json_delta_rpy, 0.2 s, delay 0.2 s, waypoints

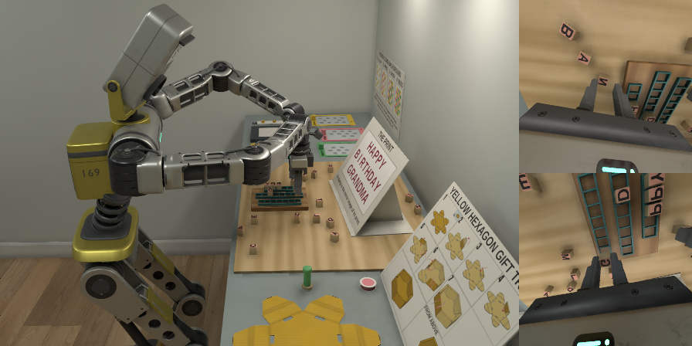R 510 32 79, 0 0 -100, 14 99 0, 19. L 525 183 60, 1 0 -100, -30 -95 0, 28. Base. Camera 223 -1328 790, 11 90 -43, 99 -14 -3

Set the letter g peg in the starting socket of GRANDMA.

{"right": {"position": {"x": -0.2, "y": -0.6, "z": -18.3}, "rotation": {"roll": 0.0, "pitch": 0.0, "yaw": -0.1}, "grip": 0.13}, "left": {"position": {"x": 1.6, "y": 4.2, "z": -6.5}, "rotation": {"roll": 0.2, "pitch": 0.5, "yaw": -1.5}}}
